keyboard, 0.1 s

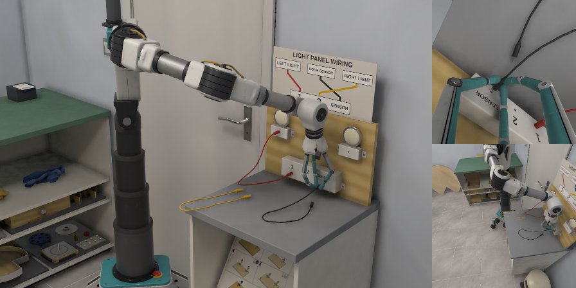R 355 875 1893, 12 98 13, -85 3 52, 6, tips 0 -14 198, 4 4 198, -8 4 198. Base. Camera 927, 0 35 94, 100 0 0

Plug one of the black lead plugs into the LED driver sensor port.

> d1 r1 w1 l1 x6
